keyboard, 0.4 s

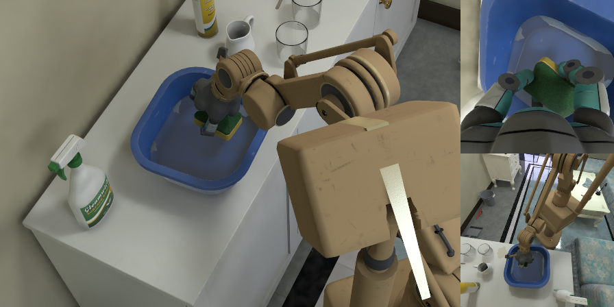R -156 1387 1019, -39 89 24, 76 46 -46, 50, tips 0 -18 121, 39 22 120, -38 22 120. Camera 1509, -6 84 54, 100 8 0

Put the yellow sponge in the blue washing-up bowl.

> a20 f35 s22 j1 x15
